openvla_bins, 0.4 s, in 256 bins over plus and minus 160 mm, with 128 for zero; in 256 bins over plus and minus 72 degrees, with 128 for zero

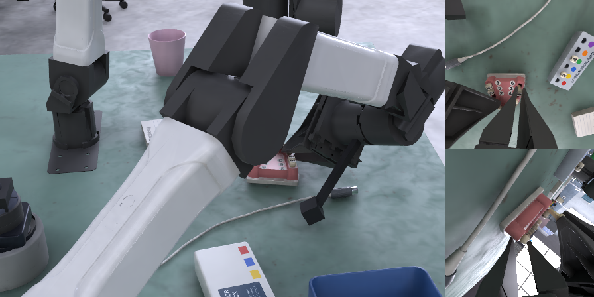R 97 5 969, -50 -1 87, -77 -46 -45, 19. L 42 -5 933, 2 89 46, -94 -14 31, 8. Camera 1359, -3 -88 -48

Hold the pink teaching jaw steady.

128 128 128 128 128 128 63 127 133 131 128 128 129 0
